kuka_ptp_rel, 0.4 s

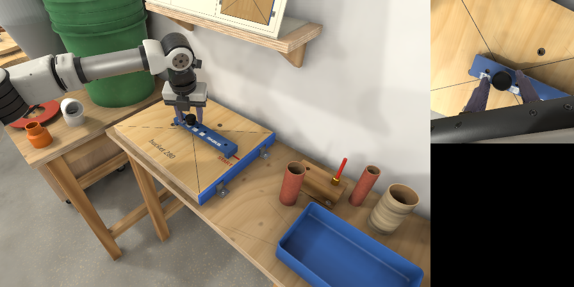R joints -47 97 90 81 94 86 116, 866 91 81, 18 10 -98, 50 -86 0, 46. Torso joints 524. Base. Camera 440 -344 534, 57 46 -68, 61 -79 -3

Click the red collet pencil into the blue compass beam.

PTP_REL {A1 0.05, A2 0.88, A3 -0.69, A4 -0.29, A5 -0.78, A6 0.80, A7 0.28}
GRIP(46.3)
